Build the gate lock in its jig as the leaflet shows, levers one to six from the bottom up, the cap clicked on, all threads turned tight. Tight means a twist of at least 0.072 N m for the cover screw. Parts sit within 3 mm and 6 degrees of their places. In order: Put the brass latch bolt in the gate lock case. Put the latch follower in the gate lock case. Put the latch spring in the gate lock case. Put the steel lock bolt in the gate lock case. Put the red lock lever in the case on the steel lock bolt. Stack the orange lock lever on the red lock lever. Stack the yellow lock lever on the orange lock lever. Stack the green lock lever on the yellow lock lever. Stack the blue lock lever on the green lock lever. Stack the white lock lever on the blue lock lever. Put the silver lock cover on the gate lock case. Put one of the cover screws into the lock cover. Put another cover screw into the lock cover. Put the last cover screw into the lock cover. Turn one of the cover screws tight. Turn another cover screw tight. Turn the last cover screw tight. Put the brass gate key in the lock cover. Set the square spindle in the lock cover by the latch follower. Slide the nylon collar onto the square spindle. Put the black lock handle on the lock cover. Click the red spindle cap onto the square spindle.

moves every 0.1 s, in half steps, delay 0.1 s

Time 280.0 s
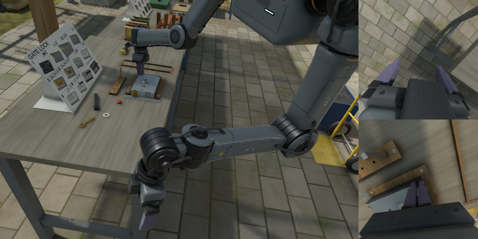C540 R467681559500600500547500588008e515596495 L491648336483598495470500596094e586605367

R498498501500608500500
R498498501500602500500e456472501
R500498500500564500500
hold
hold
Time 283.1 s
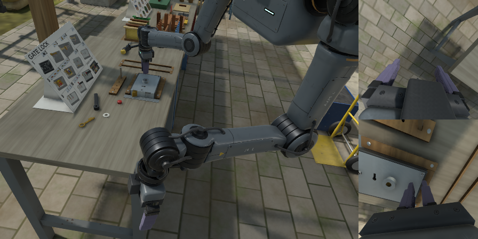C540 R474677558500600500457500590021e532602494 L491648335483598495470500596094e586605367

R509500498498434501500
R509500498500434500500
R510500499500432500500
R508500501500432500500
R508500501500434500500
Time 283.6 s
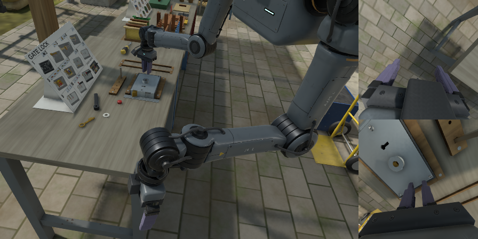C540 R476677558500600500411500546021e537603494 L491648336483598495470500596094e586605367

R509500498500434500500
R509500498498432501500
R510500499498432501500
R508500501500432500500
R507500499500434500500
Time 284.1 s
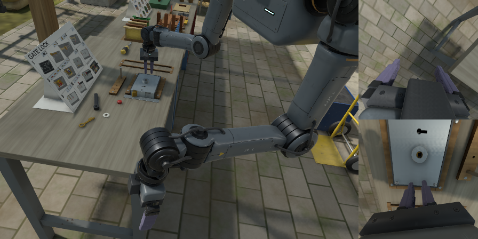C540 R479677558500600500402500482021e542604495 L491648336483598495470500596094e586605367

R507498499500434500500
R510498499500432500500
R510500499500432500500
R509500498498434501500e510498518
R509500498498434501500e510498521
